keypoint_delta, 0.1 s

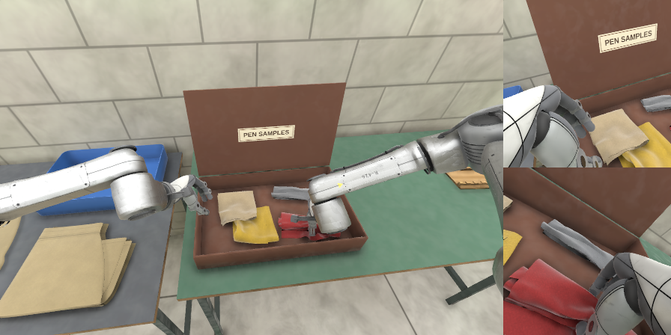R 203 671 426, 0 100 0, 19 0 98, 16, tips 15 24 122, 18 67 123, 7 47 74, -11 45 66. L -132 517 392, 44 90 5, 12 0 -99, 35, tips 14 -25 134, 25 -76 135, 7 -76 135, -11 -44 72. Base. Camera 1511, 0 69 73, 100 0 0

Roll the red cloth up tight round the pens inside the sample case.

R500498500503499513497499487t501510498i502492497m500500499r500499500 L500500500t500500500i501500500r500500499 B500500500
